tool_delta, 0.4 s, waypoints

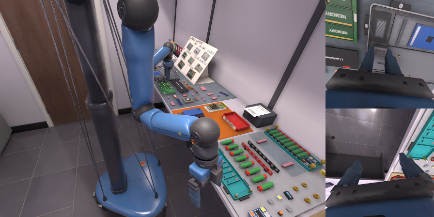R 155 513 269, 16 97 -20, 78 0 63, 94. L 52 567 1236, 1 100 0, -32 0 95, 29. Base. Camera 602, 2 59 81, 100 -3 0

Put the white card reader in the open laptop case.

R500500500 L500500506500500500497 B500500500
